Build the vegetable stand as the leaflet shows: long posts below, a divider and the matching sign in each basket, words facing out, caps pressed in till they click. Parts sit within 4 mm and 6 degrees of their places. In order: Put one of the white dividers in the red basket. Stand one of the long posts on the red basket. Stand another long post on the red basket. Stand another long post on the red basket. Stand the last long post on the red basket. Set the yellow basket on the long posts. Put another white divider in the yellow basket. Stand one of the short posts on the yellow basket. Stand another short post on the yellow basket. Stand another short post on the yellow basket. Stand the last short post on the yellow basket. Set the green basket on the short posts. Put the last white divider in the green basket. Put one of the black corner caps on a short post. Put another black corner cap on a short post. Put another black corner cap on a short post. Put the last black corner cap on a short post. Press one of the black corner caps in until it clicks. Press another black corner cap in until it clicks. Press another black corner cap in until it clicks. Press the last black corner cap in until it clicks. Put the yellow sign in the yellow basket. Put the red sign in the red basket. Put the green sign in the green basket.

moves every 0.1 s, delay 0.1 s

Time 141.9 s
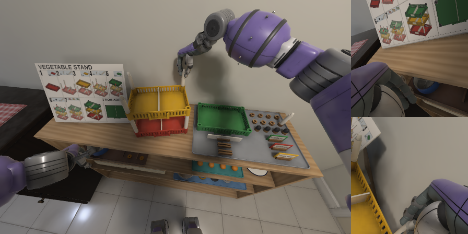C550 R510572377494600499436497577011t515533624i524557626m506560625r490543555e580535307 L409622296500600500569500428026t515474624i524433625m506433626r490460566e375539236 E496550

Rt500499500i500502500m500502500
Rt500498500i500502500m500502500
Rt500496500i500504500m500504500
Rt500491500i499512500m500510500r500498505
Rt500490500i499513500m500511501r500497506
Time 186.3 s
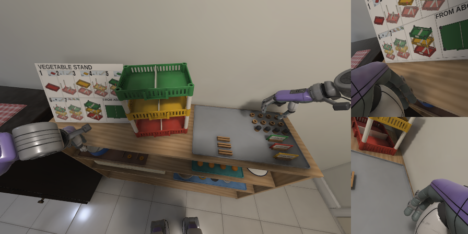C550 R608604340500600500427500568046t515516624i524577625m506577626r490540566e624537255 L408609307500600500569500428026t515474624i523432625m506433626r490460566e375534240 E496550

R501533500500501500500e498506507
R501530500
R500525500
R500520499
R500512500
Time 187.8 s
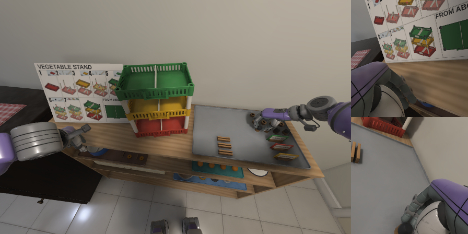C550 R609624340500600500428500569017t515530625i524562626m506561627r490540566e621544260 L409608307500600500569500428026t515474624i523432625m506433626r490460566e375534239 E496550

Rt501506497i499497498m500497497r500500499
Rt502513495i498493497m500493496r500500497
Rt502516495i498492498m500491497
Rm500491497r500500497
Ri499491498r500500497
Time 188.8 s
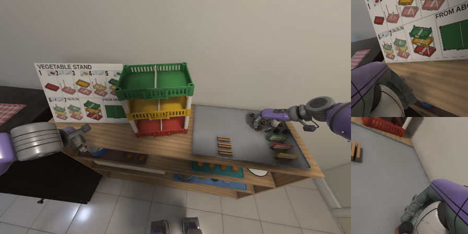C550 R609625340500600500428500569015t515531624i524562626m506561626r490541558e621544260 L409608307500600500569500428026t515474624i523432625m506433626r490460566e375534239 E496550

R500492500
R501490500r500501499
R501487500
R500484500
R499480501r499501499
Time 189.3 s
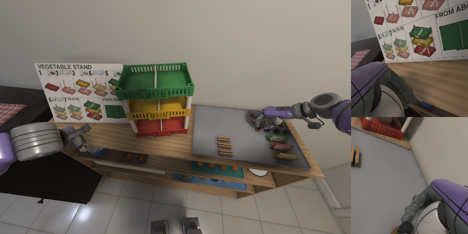C550 R609619339500600500428500569015t515531624i524562625m506561625r490542557e622541258 L409608307500600500569500428026t515474624i523432625m506433626r490460566e375534239 E496550

R500476500
R500470500
R500466500
R500465500
R499464501
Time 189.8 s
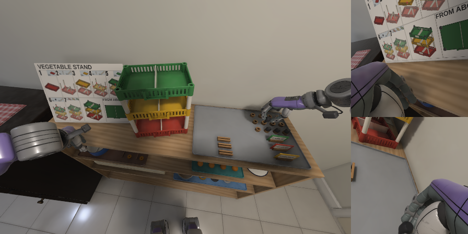C550 R609603340500600500428500569015t515531624i524562625m506561625r489543556e624536255 L409608307500600500569500428026t515474624i523432625m506433626r490460566e375534239 E496550

R498462501
R497462500
R496460500
R494458501
R491457502501501501500
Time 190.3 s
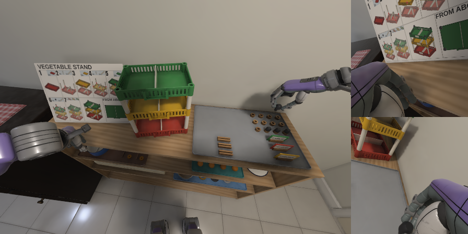C550 R607582340500600500428500569015t515531624i524562625m506561625r489543556e625532252 L409608307500600500569500428026t515474624i523432625m506433626r490460566e375534239 E496550

R489457503
R484456503501502501500
R477455504501502501500
R469459506502503501500e498494509
R460464508502504501500
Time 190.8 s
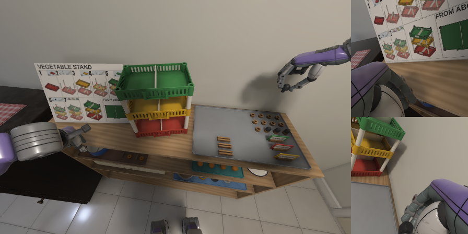C550 R597559342499600502430497572015t515531624i524562625m506561625r489543556e624530255 L409608307500600500569500428026t515474624i523432625m506433626r490460566e375534239 E496550

R453475509503504502500
R449488509503505502500
R446493510503505503500
R445496510503505503500
R446498509503505502500
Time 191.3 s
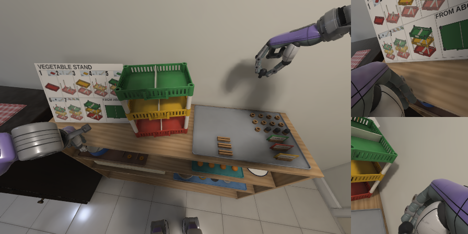C550 R570551347496600508437491577015t515531624i524562625m506561625r489543556e621530265 L409608307500600500569500428026t515474624i523432625m506433626r490460566e375534239 E496550

R444498509504505502500
R445498510504505503500
R446498510503506503500
R446497509503506502500
R444497509503505502500e474498534
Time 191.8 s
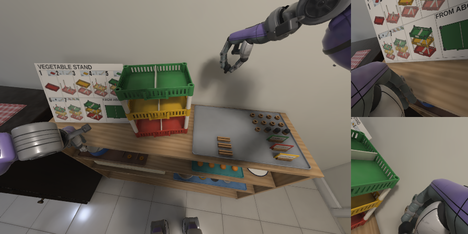C550 R540550353493599514446484583015t515531624i524562625m506561625r489543556e611532281 L408608307500600500569500428026t515474624i523432625m506433626r490460566e375534239 E496550

R445498510503505502500
R445498510504505502500
R445499510504505502500
R446497510504506503500
R446497509503506503500e458496529
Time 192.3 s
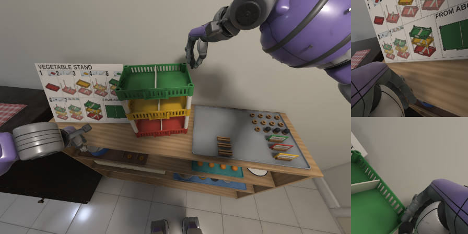C550 R511549359491597521455477586015t515531624i524562625m506561625r489543556e592532300 L408609307500600500569500428026t515474624i523432625m506433626r490460566e375534240 E496550

R446498509503505502500e455495526
R446498509504505502500e452496522
R445497510504505502500e449496519
R446498510504505502500e449497516
R446500509504505502500e447497512
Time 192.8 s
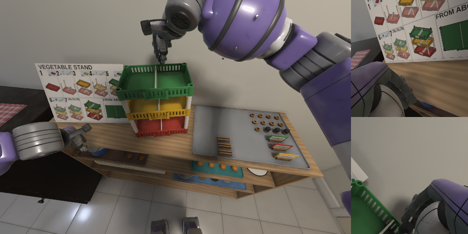C550 R479548365490596528465470589015t515531624i524562625m506561625r489543556e567529311 L409609307500600500569500428026t515474624i523432625m506433626r490460566e375534240 E496550

R445498509504505502500e445496508
R446499509504505502500e445496504
R451504509503505502500e449500500
R457505508503505502500e455501497
R470509505503504502500e468503496
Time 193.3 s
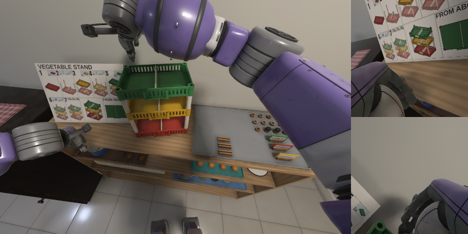C550 R455548369490594533473465590015t515531624i524562625m506561625r489543556e539528313 L409609307500600500569500428026t515474624i523432625m506433626r490460566e375534240 E496550

R483513503503503502500
R494508502
hold
hold
hold
R500502500
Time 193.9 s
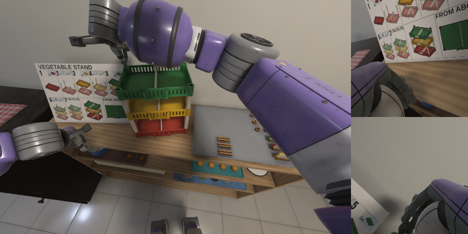C550 R450552370490593536476462590015t515531624i524562625m506561625r489543556e534530312 L408609307500600500569500428026t515474624i523432625m506433626r490460566e375534240 E496550

R500504501499500501500
R499505501
R500504501
R500504500500499500500
R500503499
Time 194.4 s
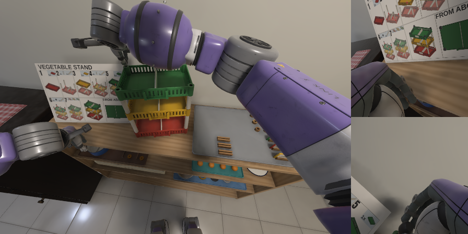C550 R450554370489593535477463590015t515531624i524562625m506561625r489543556e535531312 L408609307500600500569500428026t515474624i523432625m506433626r490460566e375534240 E496550

hold
R501501498
R501501498
R501501498
R500501499498500500500
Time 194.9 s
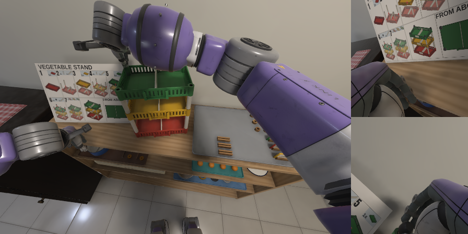C550 R450555370488593535476463590015t515531624i524562625m506561625r489543556e535532312 L408609307500600500569500428026t515474624i523432625m506433626r490460566e375534240 E496550

R499501501494500499500
R499501503490500497500e491486498
R499501505487500496500t501514496m499491496e488479497
R499502506486500496500e485479496
R498503506486500497500e482483494
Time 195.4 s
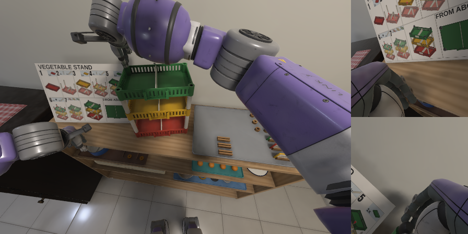C550 R450555370492598520475478594015t515531624i524562625m506561625r489543556e530525311 L408609307500600500569500428026t515474624i523432625m506433626r490460566e375534240 E496550

R498503505488500497500e481487493
R499503504491500497500e483491494
R500503503493500498500e487495495
R500501502
hold
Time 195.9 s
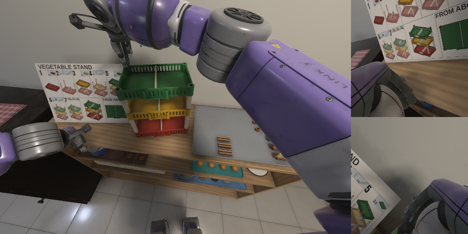C550 R450557372497600502474497597015t515531624i524561625m506560625r489543556e522521309 L408609308500600500569500428026t515474624i523432625m506433626r490460566e375534240 E496550

hold
hold
R500500500t500510498i499495499m500495498
Rt500502500i500499500m500499500
Rt500499500i500501500m500501500
Rt500499500i500502500m500501500
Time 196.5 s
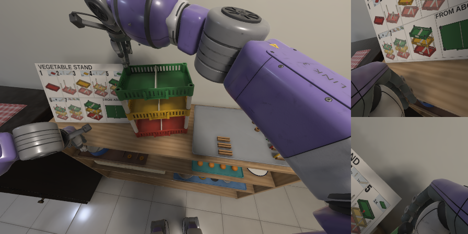C550 R450557372497600502474497597017t515529624i524562625m506561626r489543556e522521308 L408609307500600500569500428026t515474624i523432625m506433626r490460566e375534240 E496550

Rt500498500i500502500m500502500
Rt500498500i500503500m500503500
Rt500493500i500507500m500509500r500499502
R500498500t500488500i500512500m500513500r501498506
R500490500t500490500i500511500m500512500r501497507
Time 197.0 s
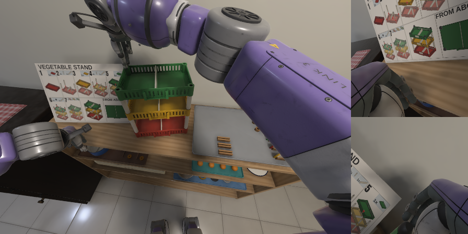C550 R450557372497600502474497597033t515522625i524570625m506570625r490542558e522521308 L408609307500600500569500428026t515474624i523432625m506433626r490460566e375534240 E496550

R503481500r501498506e502485498
R518481497500499500500m501503500r500500504e523482504
R536486493500497500500r500500503e547488511
R548492491499496500500e560495511
R554497490499495500500e563500508
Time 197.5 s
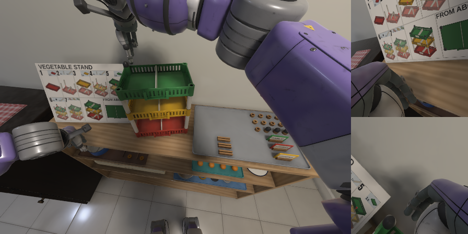C550 R462549369497600503471497596046t515516624i524577625m507577625r490540565e538514311 L408609307500600500569500428026t515474624i523432625m506433626r490460566e375534240 E496550

R555499489499495499500e562506503
R555500489499495499500
R555501490499495499500
R556501490499494500500
R557501489499494500500
